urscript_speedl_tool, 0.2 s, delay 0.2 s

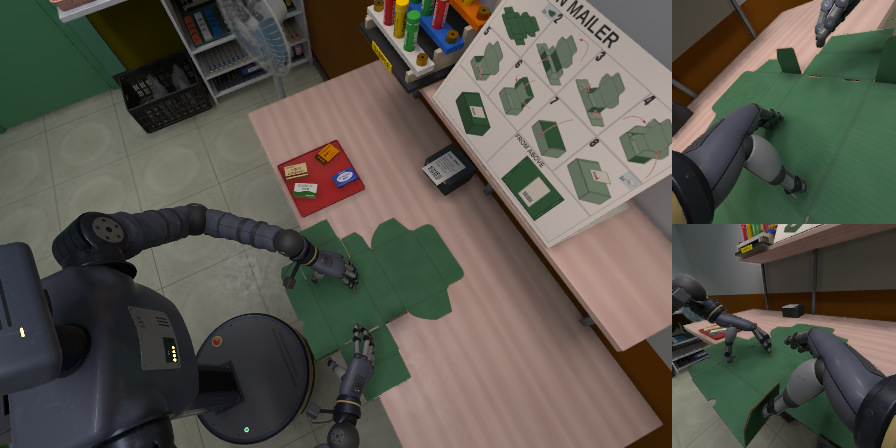R -53 1000 86, -32 63 71, 68 -37 63, 96, tips 14 -13 122, 21 106 124, 4 106 125, -13 107 122, -28 104 102. L -84 1059 267, 2 98 -18, -99 4 14, 96, tips 16 11 122, 21 -106 124, 4 -107 125, -13 -107 122, -28 -104 102. Base. Camera 1926, -7 91 40, 100 7 0

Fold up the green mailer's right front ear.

speedl(in_tool([0.004, 0.000, 0.138, 0.00, 0.00, 0.00]), a=5) # right
rq_move(0) # right
set_thumb([0.000, 0.000, 0.000]) # right
set_index([0.000, 0.000, 0.000]) # right
set_middle([0.000, 0.000, 0.000]) # right
set_ring([0.000, 0.000, 0.000]) # right
set_little([0.000, 0.000, 0.000]) # right
speedl(in_tool([0.000, 0.000, 0.000, 0.00, 0.00, 0.00]), a=5) # left
rq_move(22) # left
set_thumb([0.000, 0.000, 0.000]) # left
set_index([0.000, 0.000, 0.000]) # left
set_middle([0.000, 0.000, 0.000]) # left
set_ring([0.000, 0.000, 0.000]) # left
set_little([0.000, 0.000, 0.000]) # left
set_base([0.000, 0.000, 0.00])
